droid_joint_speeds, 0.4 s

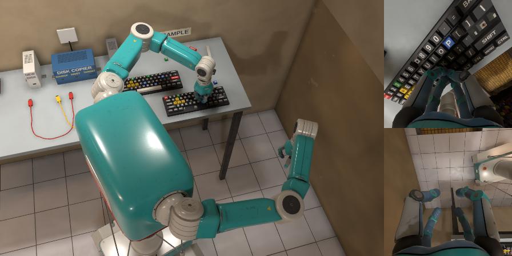R joints 74 39 -56 72 -103 98 107, 563 -211 934, 1 0 -100, -45 89 -1, 44, tips 0 -29 123, 29 0 124, 0 29 123, -29 0 123. L joints 69 59 -74 103 -97 79 42, 458 258 859, 2 -1 -100, 96 -27 2, 0, tips 0 4 123, 8 0 124, 0 -4 123, -7 0 125. Torso joints 427. Base. Camera -177 -582 2194, 32 45 -83, 86 -52 5

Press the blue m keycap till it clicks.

[-0.01, 0.01, 0.00, 0.03, 0.00, 0.00, 0.01, 0.65, 0.000, 0.000, 0.000, 0.000, 0.000, 0.000, 0.000, 0.000, 0.000, 0.000, 0.000, 0.000, 0.05, 0.18, 0.07, 0.07, 0.13, 0.08, -0.34, 0.66, 0.000, 0.111, 0.039, 0.132, 0.000, 0.063, 0.000, -0.135, 0.062, -0.136, 0.000, 0.065, 0.001, 0.000, 0.000, 0.000]
